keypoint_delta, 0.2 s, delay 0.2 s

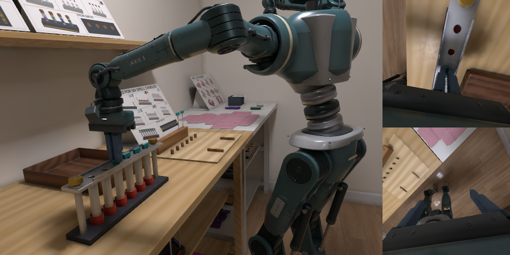R 378 -46 1398, 0 100 0, 80 0 60, 110. L -208 230 694, 0 100 1, -91 0 40, 7. Base. Camera 377, -1 23 97, 100 5 0

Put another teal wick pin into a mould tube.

R500500500 L500500500486500507514500494 B500500500
